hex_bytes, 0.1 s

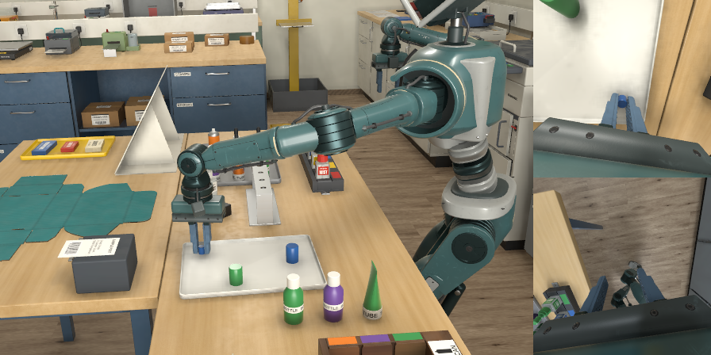R 409 459 2023, 0 100 0, 99 0 15, 52. L -162 625 1192, 0 100 0, -99 0 10, 15. Base. Camera 650, -1 36 93, 100 2 0

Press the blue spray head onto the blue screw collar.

80080080080080080086C7B27DE7137FF8007AAFFF800800800
